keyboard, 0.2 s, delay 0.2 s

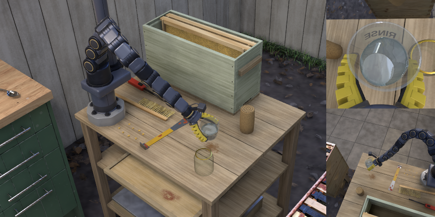R 78 1046 1203, 69 70 -21, -59 36 -72, 56. Camera 1178, -5 61 79, 100 8 0

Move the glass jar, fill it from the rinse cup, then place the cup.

> a1 f1 s3 i7 e7 l3 x10
